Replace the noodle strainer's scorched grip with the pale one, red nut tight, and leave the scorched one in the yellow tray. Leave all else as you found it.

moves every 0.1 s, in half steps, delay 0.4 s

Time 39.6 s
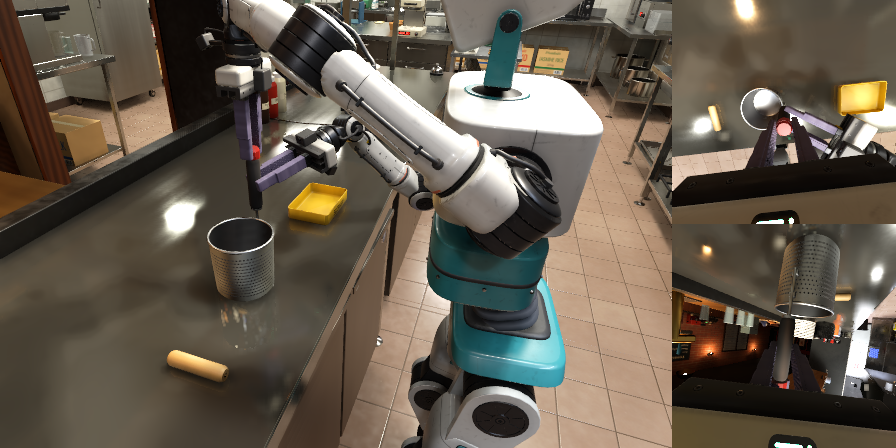C532 R461604452427523436566500425026e564638514 L462589453499600499520501598028e496528387

L503502504503392499500
L501502503502392501500
L501502503502392501500
L501502503502398501510
L499502502500436500500
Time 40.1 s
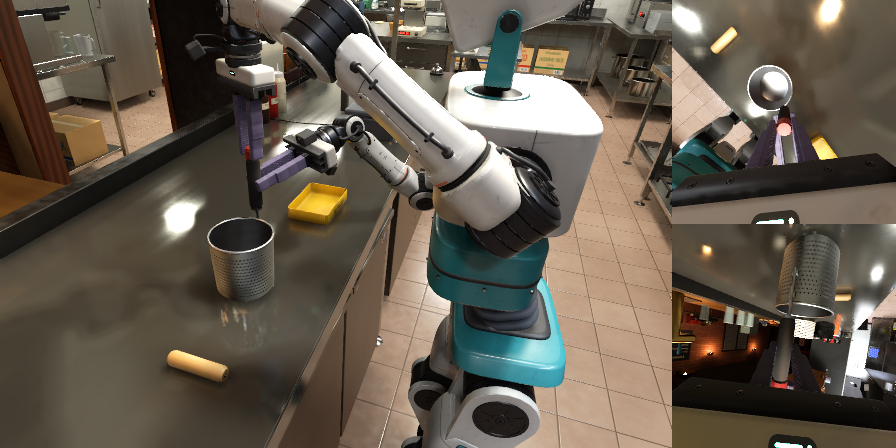C532 R461604452427523436566500425026e564638514 L462589453500600499426500567028e500524389

L499502502500478500500
L499502502
hold
hold
L497500501500508500500
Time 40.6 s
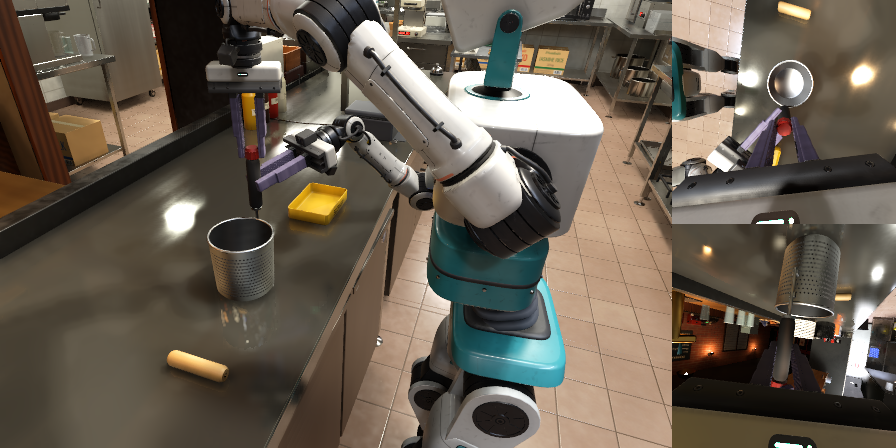C532 R461604452427523436566500425026e564638514 L462589453500600499400500494028e503521391

L497502501500546500500
L498502499500588500500
L498502499500606500500e486510488
L497502501500608500500
L499502502500608500500
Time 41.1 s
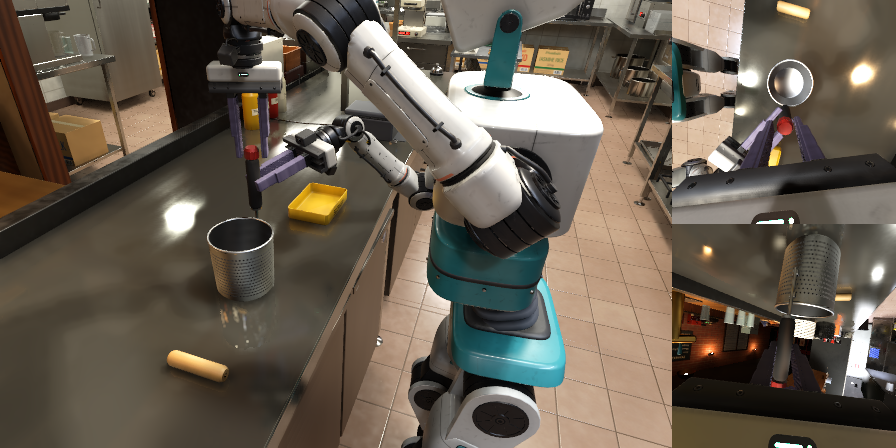C532 R461604452427523436566500425026e564638514 L462589453500600500400500501038e503520391

L498502499500610500500
L498500499500610500500
L497500501500608500500
L499502502501608498500e490512497
L499502502500610500500
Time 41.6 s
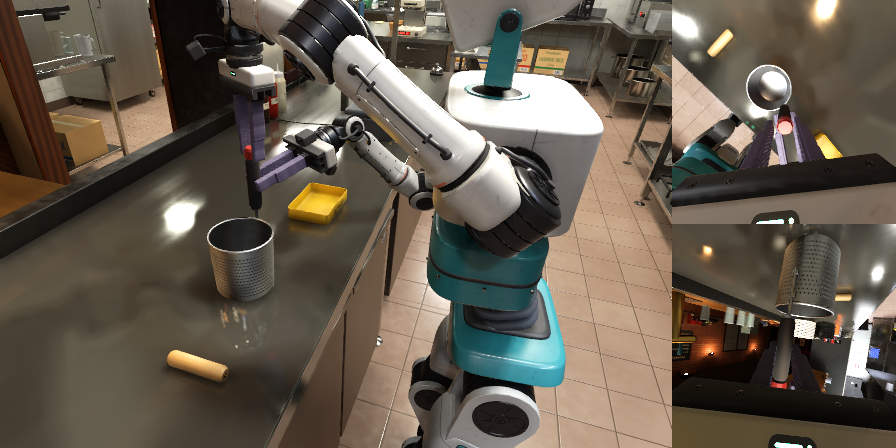C532 R461604452427523436566500425026e564638514 L462589453500600500438500578038e499524388

L498500499500610500500
L498502499500608500500
L497502501500608500500
L499502502500610500500
L499500502500608500500
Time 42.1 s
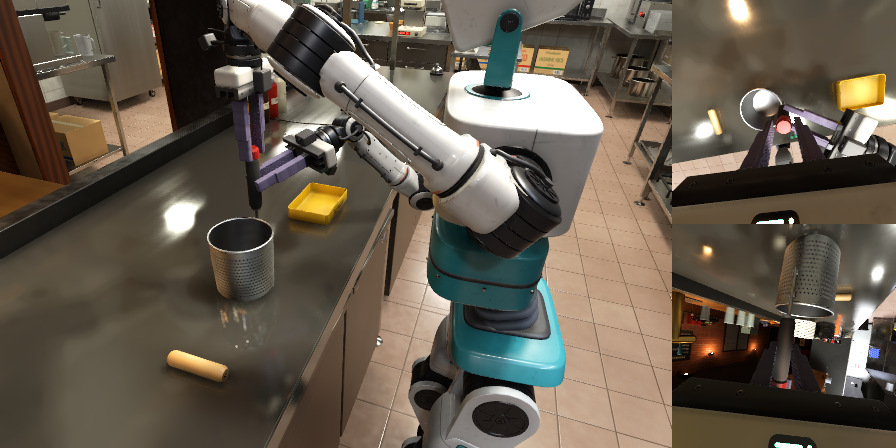C532 R461604452427523436566500425026e564638514 L462589453500600500545500589038e496528386

L498502499498608499500
L498502499500610500500e493510501
L499502502500610500500
L499500502500608500500
L498502499498608499500
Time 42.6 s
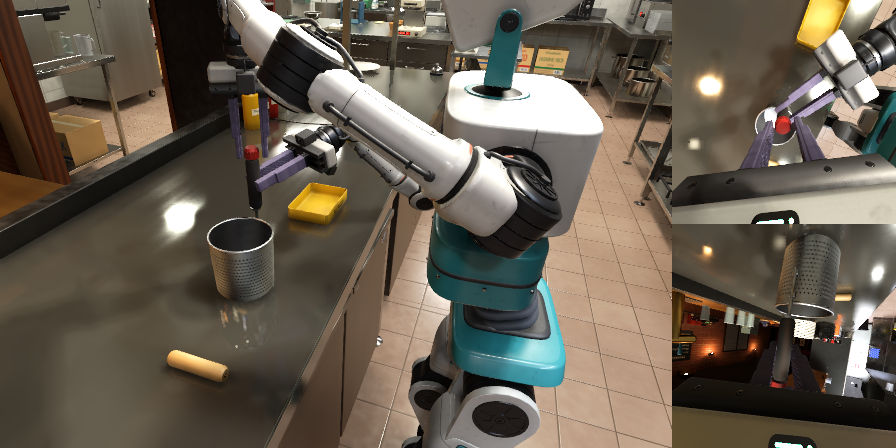C532 R461604452427523436566500425026e564638514 L462589453500600500600500507038e493533385

L498502499498610499500
L497500501500610500500
L497500501500608500500e497506501
L498502499500608500500
L500500500500610500500
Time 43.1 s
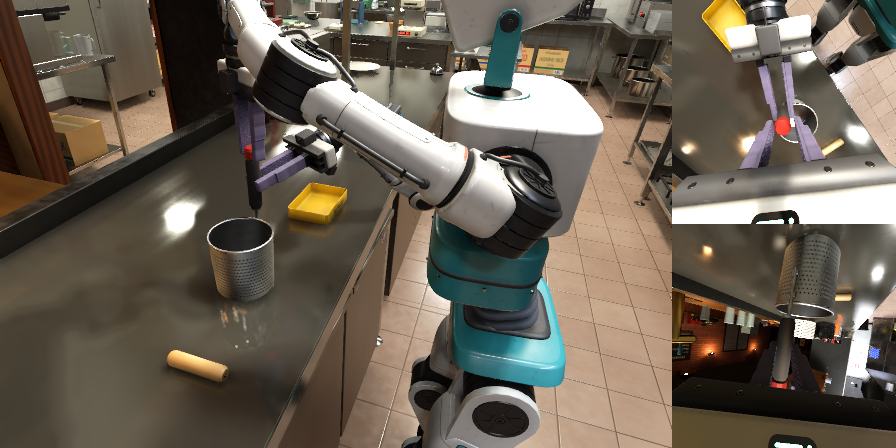C532 R461604452427523436566500425026e564638514 L462589453500600500557500418038e491536385

L500502500500610500462
L497502501498608499500
L497502501498600499500
L499500502500564500500
hold
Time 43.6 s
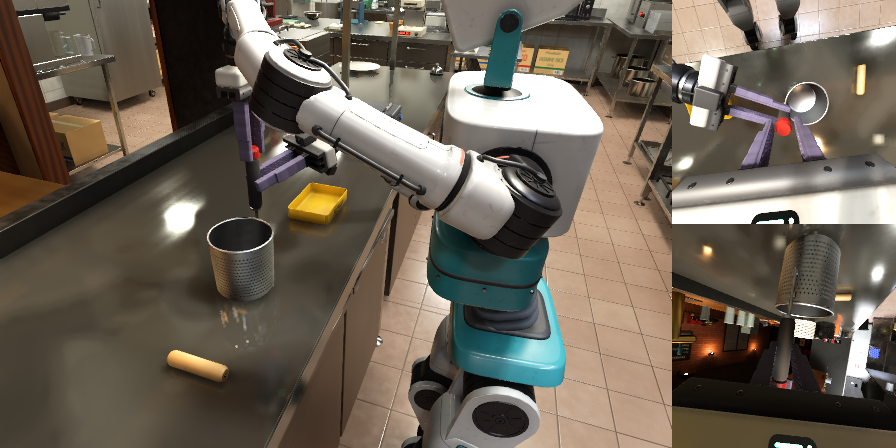C532 R461604452427523436566500425026e564638514 L462589453500600500458500409038e489539385

hold
L499500502500500500500
hold
hold
L497500501500454500500
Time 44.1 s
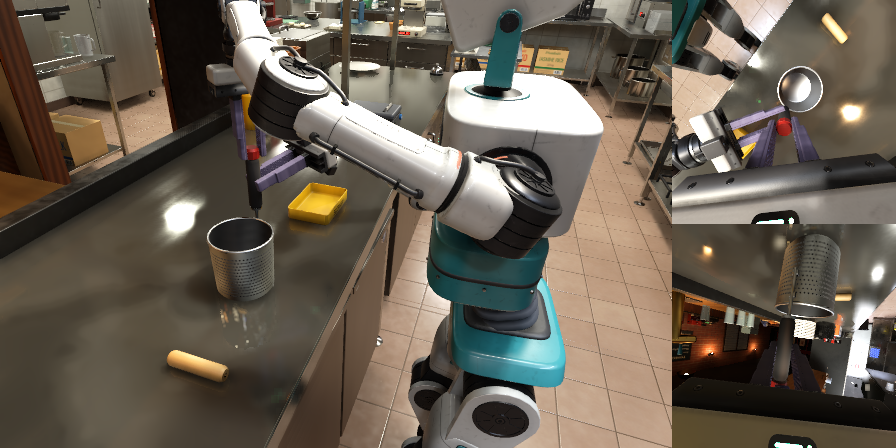C532 R461604452427523436566500425026e564638514 L462589453500600500415500448028e488541386

L497500501500408500500e505486498
L498500499500392500500
L498500499500390500500
L498500499500390500500
L498500499500390500500
L498500499500390500500
L498500499500390500500
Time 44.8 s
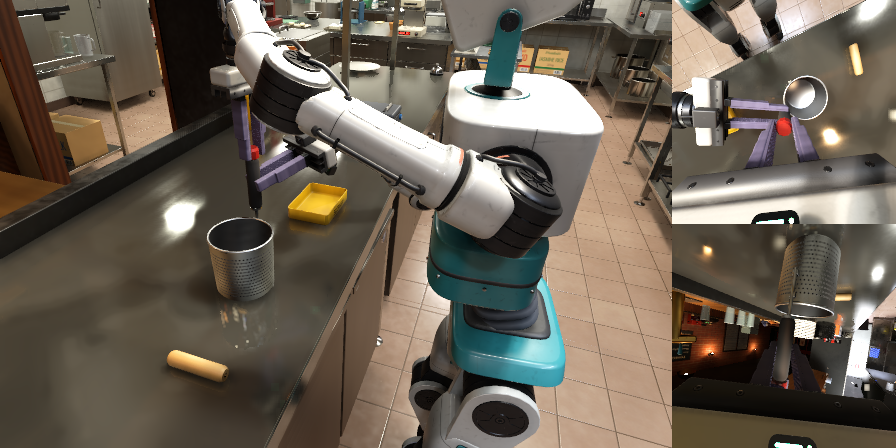C532 R461604452427523436566500425026e564638514 L462589453500600500454500411028e489539386

L498500499498392499500e510484503
L499500497499392497500
L499500497500390500500
L499500497501390498500
L499502497499390497500
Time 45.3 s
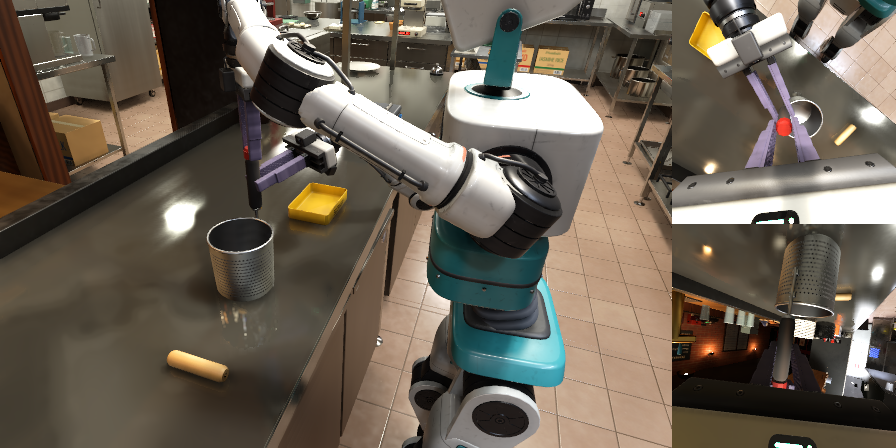C532 R461604452427523436566500425026e564638514 L462589453499600500553501415028e490537385

L501502498499390497500e511484501
L502502496501392498500
L504502497501392498500
L502502496501390498500
L501502498501390498500
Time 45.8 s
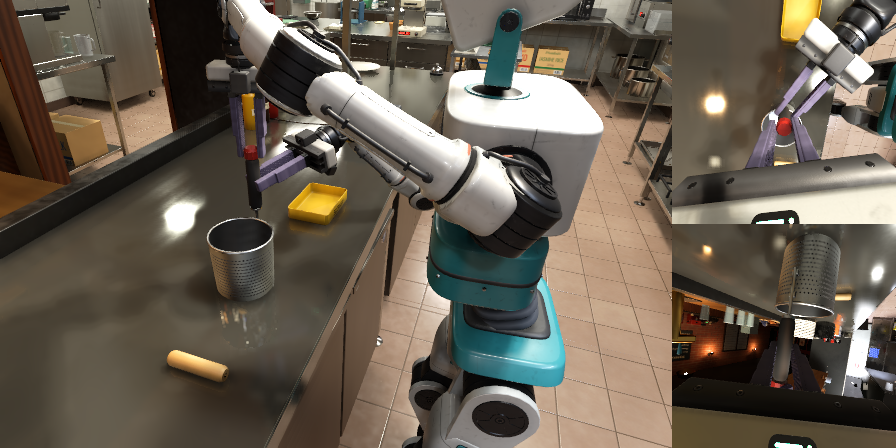C532 R461604452427523436566500425026e564638514 L462589454499600500600501503028e492533386

L503502499501392498500
L503502499501392498500e513482505
L503502499501390498500
L503502499501390498500
L502502501501392498500
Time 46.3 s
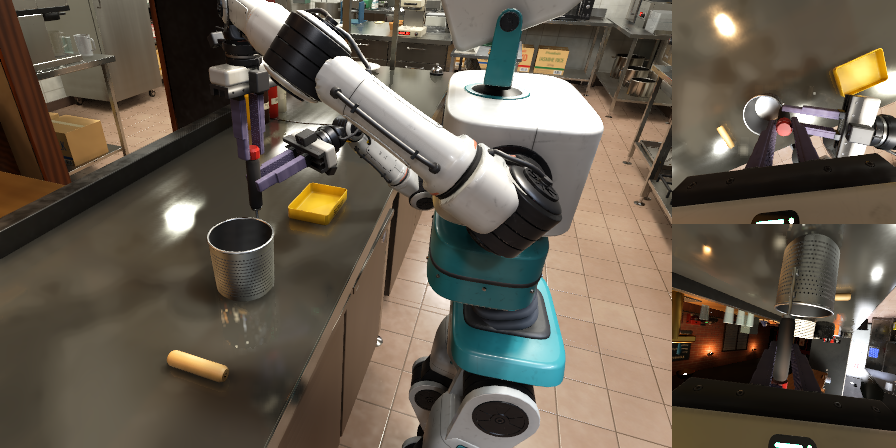C532 R461604452427523436566500425026e564638514 L462589453499600500549501587028e495529386

L504502502501392498500
L504502502501390498500
L504502502503390499500e520480509
L501502503500392500500
L501502503500400500510
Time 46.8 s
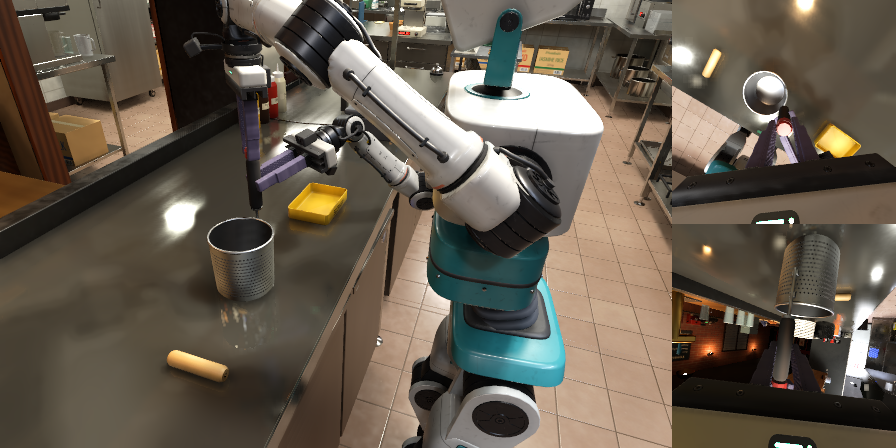C532 R461604452427523436566500425026e564638514 L462589453500600499450500587028e498525388

L501502503502438501500
L500502500502478501500
L497500501500496500500
L497500501501508498500
L497502501500546500500
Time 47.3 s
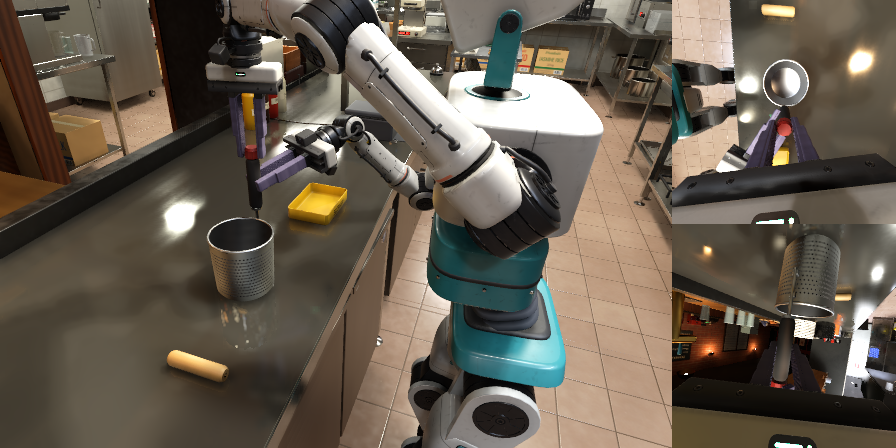C532 R461604452427523436566500425026e564638514 L462589453500600499400500503028e503521391

L498502499500584500500
L498502499500602500500
L497500501500606500500
L497500501500606500500
L500502500500606500500
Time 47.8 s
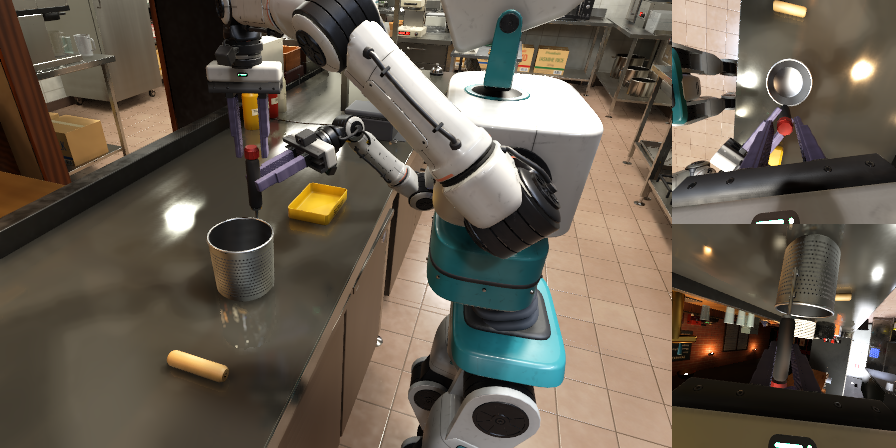C532 R461604452427523436566500425026e564638514 L462589453500600500400500508038e503521390

L500502500500606500500e489510494
L498500499500604500500
L497500501500604500500
L497502501500606500500
L497502501500606500500
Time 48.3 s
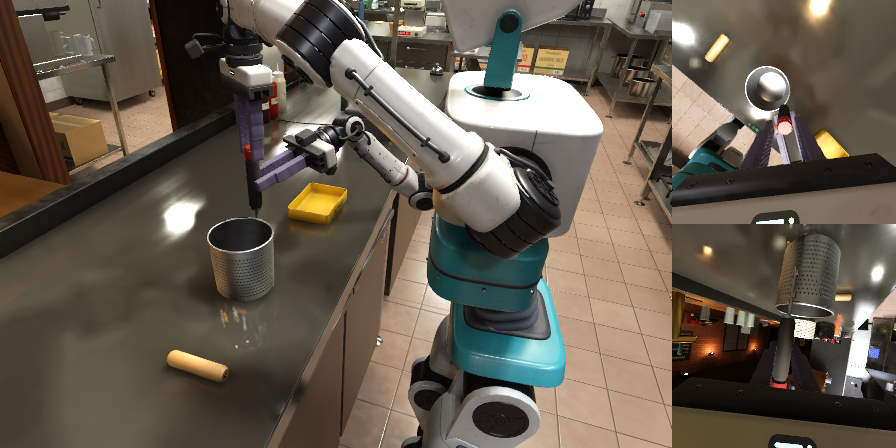C532 R461604452427523436566500425026e564638514 L462589453500600500452500588038e498525387

L499502502500606500500
L500502500500606500500
L498502499500606500500e492510498
L497500501500606500500
L499500502500606500500
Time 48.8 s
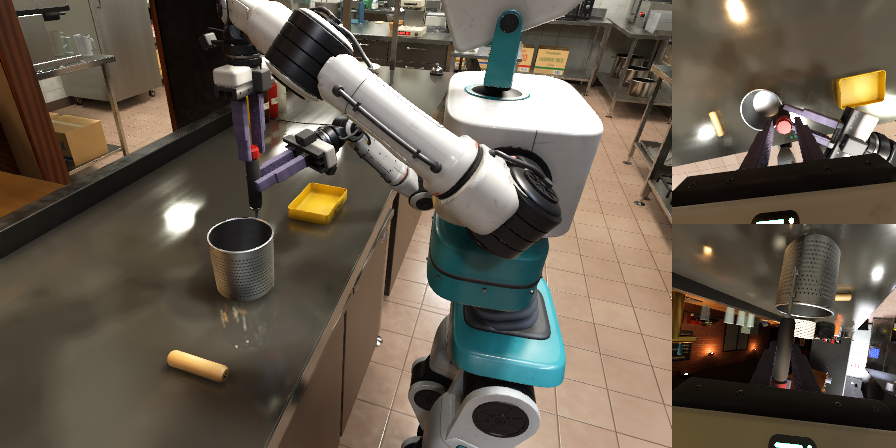C532 R461604452427523436566500425026e564638514 L462589453500600500548500588038e495529386

L499502502500604500500
L498502499500604500500
L498502499498606499500
L497502501498606499500
L499502502500606500500e497506501
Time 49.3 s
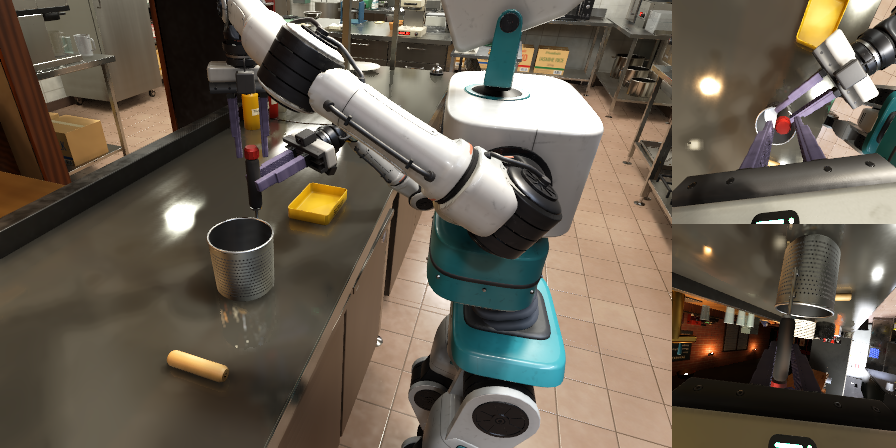C532 R461604452427523436566500425026e564638514 L462589453500600500599500517038e493533385

L499500502500606500500
L498500499500606500500
L498502499500606500461
L498502499500606500500
L497500501498598499500
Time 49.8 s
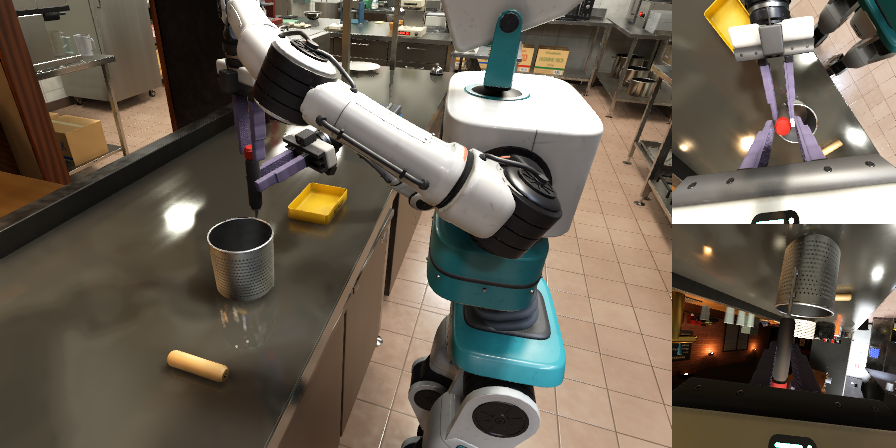C532 R461604452427523436566500425026e564638514 L462589453500600500560500420038e491536385

L497502501498560499500
L500502500500522500500
hold
hold
hold
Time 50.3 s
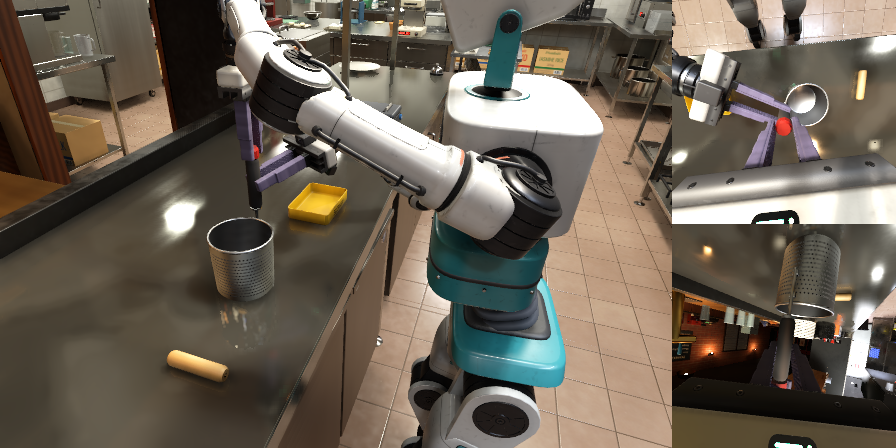C532 R461604452427523436566500425026e564638514 L462589453500600500466500406028e489539386

hold
L497502501500454500500
L497502501500410500500
L498502499500396500500e505484498
L498502499500394500500
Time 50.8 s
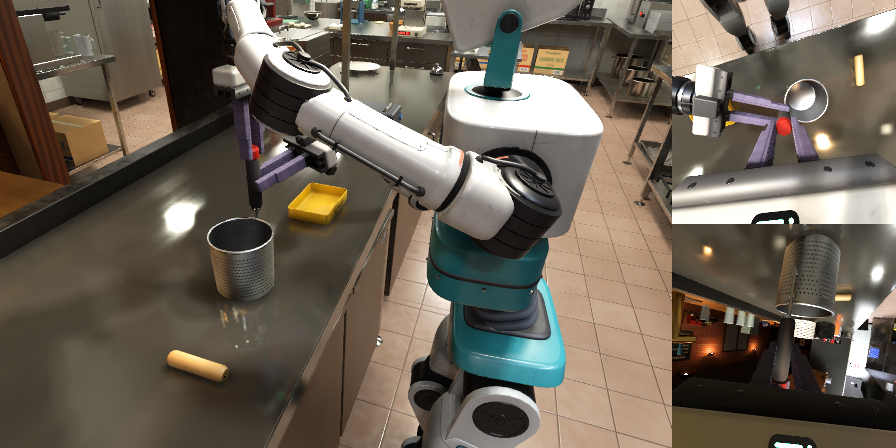C532 R461604452427523436566500425026e564638514 L462589453500600500457500410028e489540385

L498502499501394498500
L498502499499394497500
L500502500498394499500
L501502498500394500500
L501502498501394498500e507484499
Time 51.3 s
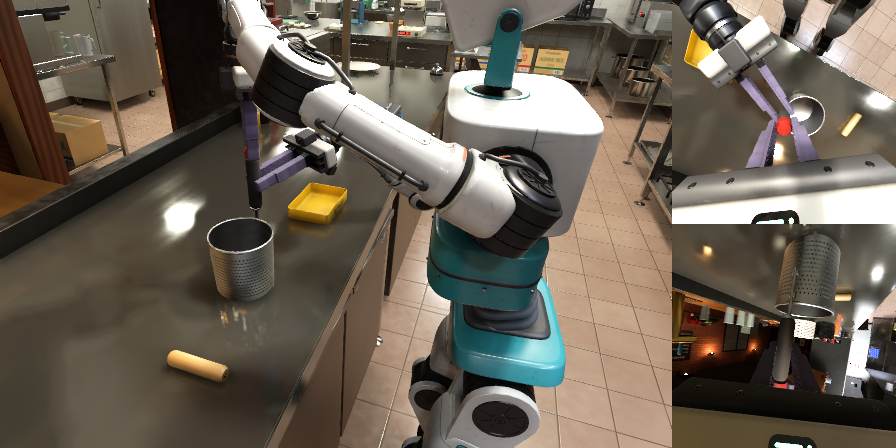C532 R461604452427523436566500425026e564638514 L462589453499600500538500408028e490537385

L499502497501394498500
L501502498501394498500
L501502498501394498500
L501502498501394498500
L501502498501394498500
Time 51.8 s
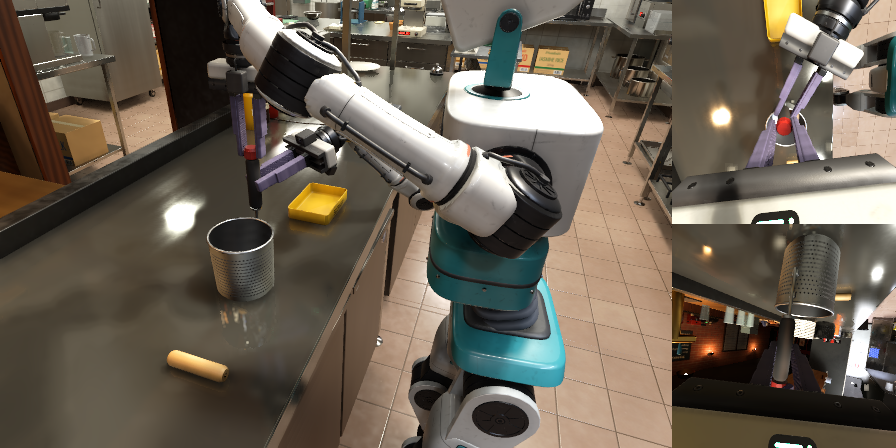C532 R461604452427523436566500425026e564638514 L462589453499600500596501473028e492534385

L501502498501394498500e511484501
L503502499501396498500
L503502499501396498500
L503502499501394498500
L502502501501394498500
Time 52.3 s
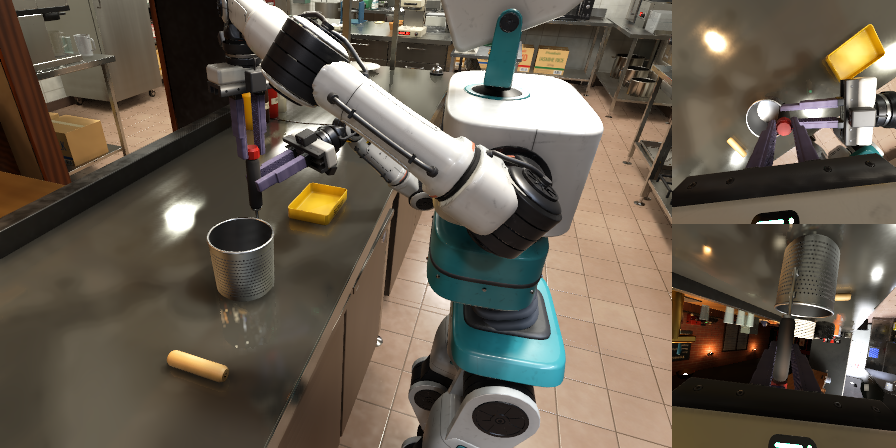C532 R461604452427523436566500425026e564638514 L462589453499600500567501574028e494531386

L502502501501394498500e515482506
L502502501501394498500
L502502501500396500500
L502502501498396499500
L502502501499394497500
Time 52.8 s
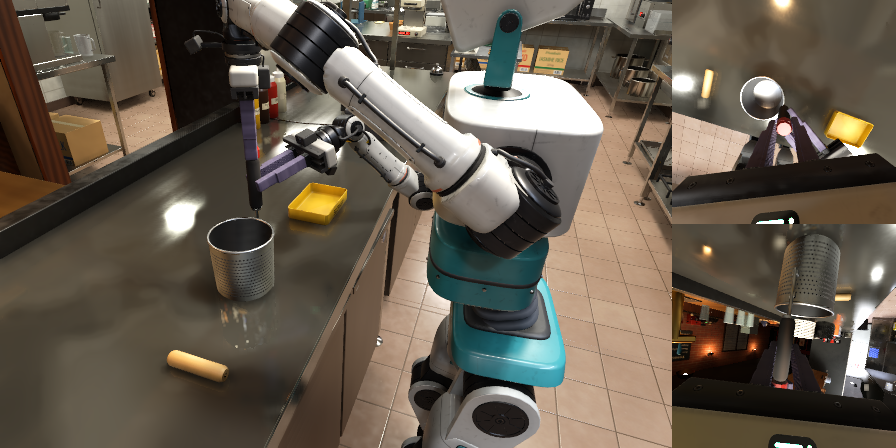C532 R461604452427523436566500425026e564638514 L462589453500600500474500597028e497527387

L502502501500394500500
L500502500500402500500
L499502502500440500500
L499502502501478498500
hold
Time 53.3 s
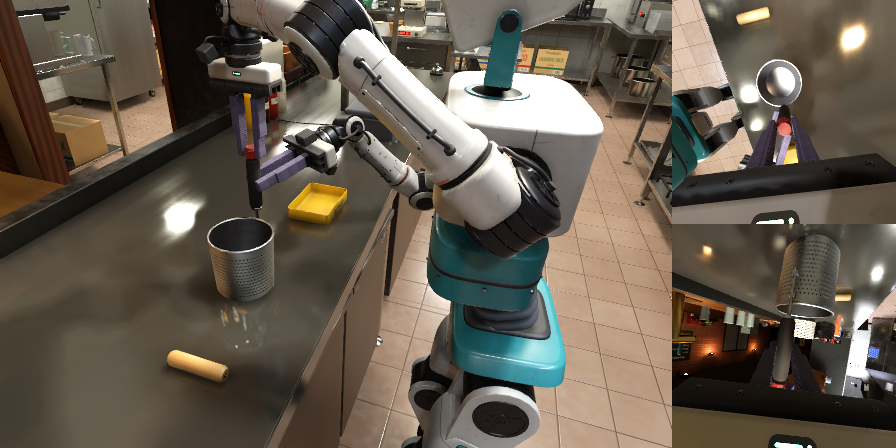C532 R461604452427523436566500425026e564638514 L462589453500600500405500530028e501523389

hold
L500502500500502500500
L500498500
L498494499
L497490501
